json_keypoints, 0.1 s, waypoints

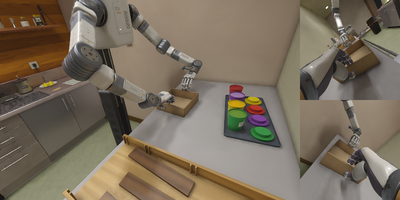R 392 -120 75, 14 45 -88, 26 84 47, 30, tips 15 21 125, 21 67 125, 5 66 126, -13 72 122, -28 74 109. L 468 124 71, -14 -45 -88, 26 84 -47, 28, tips 14 -22 124, 21 -64 124, 4 -65 125, -13 -72 122, -28 -74 109. Base. Camera 609 -816 512, -37 80 -48, 93 36 -13
{"right": {"points": [375.7, -173.6, 180.4, 385.8, -140.8, 62.7, 398.9, -98.5, 86.4], "thumb": [15.0, 21.4, 124.5], "index": [20.9, 67.1, 124.9], "middle": [4.5, 66.1, 125.8], "ring": [-12.7, 72.4, 121.9], "little": [-27.7, 74.3, 109.3]}, "left": {"points": [485.2, 178.6, 176.2, 474.3, 144.3, 59.3, 461.9, 104.4, 81.8], "thumb": [14.4, -22.2, 124.5], "index": [21.1, -64.4, 124.0], "middle": [3.8, -65.1, 125.3], "ring": [-12.6, -72.1, 121.6], "little": [-27.6, -74.0, 109.4]}, "base": [0.0, 0.0, 0.000]}

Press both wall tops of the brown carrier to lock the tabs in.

{"right": {"points": [377.1, -171.3, 198.8, 386.3, -140.8, 79.8, 400.6, -94.3, 105.6], "thumb": [15.2, 21.7, 123.8], "index": [20.9, 70.8, 125.5], "middle": [4.5, 71.6, 125.3], "ring": [-12.6, 72.6, 121.9], "little": [-27.8, 73.5, 109.3]}, "left": {"points": [483.8, 175.2, 198.9, 473.7, 144.0, 80.4, 459.8, 99.0, 105.5], "thumb": [14.6, -22.1, 124.5], "index": [21.1, -71.5, 125.0], "middle": [3.9, -70.4, 125.0], "ring": [-12.5, -72.2, 121.6], "little": [-27.8, -73.8, 109.5]}, "base": [0.1, 0.2, 0.000]}
